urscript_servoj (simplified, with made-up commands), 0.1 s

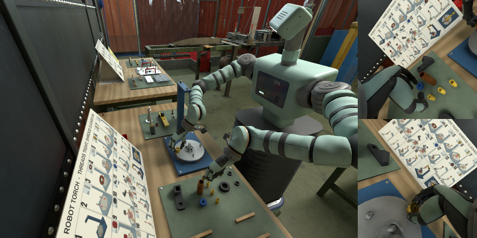R joints 71 25 -62 83 58 -89 92, 584 3 60, 0 0 -100, 99 10 0, 21, tips 13 23 104, 21 57 105, 5 56 105. L joints 81 70 -88 119 63 -79 117, 514 227 85, 0 0 -100, -98 -19 0, 12, tips 14 -22 90, 14 -56 91, 5 -37 62. Torso joints 212. Base. Camera 781 569 624, -28 -79 -55, -95 32 1
right: servoj([1.2376, 0.4328, -1.0884, 1.4559, 1.0039, -1.5538, 1.6095])
right: rq_move(188)
right: set_thumb([0.013, 0.023, 0.104])
right: set_index([0.021, 0.057, 0.105])
right: set_middle([0.005, 0.056, 0.105])
left: servoj([1.4170, 1.2179, -1.5376, 2.0746, 1.0988, -1.3703, 2.0429])
left: rq_move(217)
left: set_thumb([0.014, -0.022, 0.090])
left: set_index([0.014, -0.056, 0.091])
left: set_middle([0.005, -0.037, 0.062])
set_torso([0.212])
set_base([0.000, 0.000, 0.0000])

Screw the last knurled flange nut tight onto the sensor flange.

right: servoj([1.2379, 0.4189, -1.0843, 1.4510, 1.0046, -1.5991, 1.6677])
right: rq_move(199)
right: set_thumb([0.013, 0.027, 0.103])
right: set_index([0.020, 0.056, 0.105])
right: set_middle([0.005, 0.055, 0.104])
left: rq_move(216)
left: set_middle([0.005, -0.036, 0.062])
